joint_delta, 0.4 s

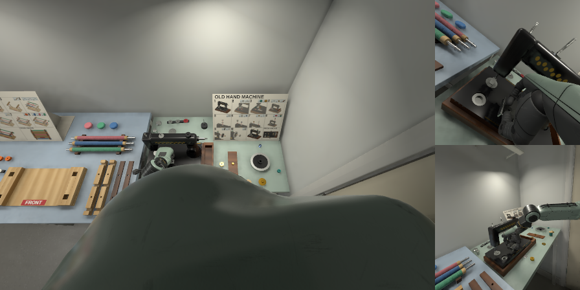R joints -23 -4 97 -28 -66 49, 534 107 80, 3 -1 -100, 93 -36 3, 7, tips 22 37 128, 25 73 131, 8 54 76, -14 52 67. Torso joints 821. Base. Camera 90 -23 982, 43 -17 -89, -36 -93 0

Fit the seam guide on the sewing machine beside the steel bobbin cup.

R492488490470532570493t501507497i501492496m500500500r500500500 B500500500
